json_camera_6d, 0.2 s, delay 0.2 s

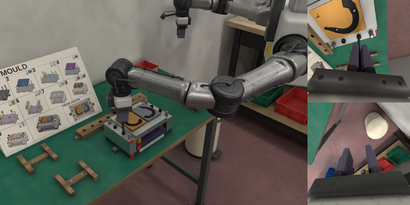R 148 -371 1560, 0 83 56, -4 -56 83, 31. L -108 50 992, -2 83 56, 27 54 -79, 6. Base. Camera 754, 1 -83 -56
{"right": {"position": [0.148, -0.371, 1.560], "rotation": [-0.999, 0.016, -0.032, -0.035, -0.559, 0.828], "gripper": 0.031}, "left": {"position": [-0.108, 0.050, 0.992], "rotation": [0.963, -0.138, 0.233, 0.270, 0.543, -0.795], "gripper": 0.006}, "base": [0.000, 0.000, 0.000]}

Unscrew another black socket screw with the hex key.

{"right": {"position": [0.148, -0.371, 1.560], "rotation": [-0.999, 0.016, -0.032, -0.035, -0.559, 0.828], "gripper": 0.031}, "left": {"position": [-0.108, 0.055, 0.994], "rotation": [0.963, -0.139, 0.233, 0.271, 0.543, -0.795], "gripper": 0.000}, "base": [0.000, 0.000, 0.000]}
